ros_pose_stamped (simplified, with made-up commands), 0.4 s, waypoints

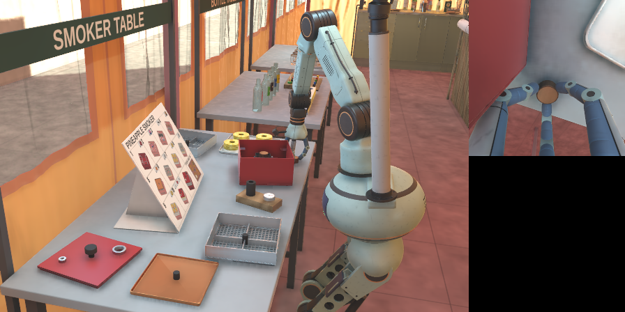R 210 -346 27, 0 -1 -100, -10 -100 1, 32, tips 0 -23 146, 21 12 146, -21 12 146. Base. Camera 46 1593 785, 20 -91 -37, -97 -22 2
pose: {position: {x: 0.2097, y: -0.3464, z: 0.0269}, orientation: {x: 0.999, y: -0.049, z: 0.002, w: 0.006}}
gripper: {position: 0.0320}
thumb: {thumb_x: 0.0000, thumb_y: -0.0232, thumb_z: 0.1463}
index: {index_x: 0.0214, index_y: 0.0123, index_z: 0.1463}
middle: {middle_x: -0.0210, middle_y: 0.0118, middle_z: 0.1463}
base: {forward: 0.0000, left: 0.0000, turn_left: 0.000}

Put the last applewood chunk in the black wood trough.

pose: {position: {x: 0.2098, y: -0.3464, z: 0.0667}, orientation: {x: 0.999, y: -0.050, z: 0.002, w: 0.006}}
gripper: {position: 0.0170}
thumb: {thumb_x: 0.0000, thumb_y: -0.0159, thumb_z: 0.1431}
index: {index_x: 0.0110, index_y: 0.0067, index_z: 0.1425}
middle: {middle_x: -0.0110, middle_y: 0.0058, middle_z: 0.1422}
base: {forward: 0.0003, left: 0.0001, turn_left: 0.000}
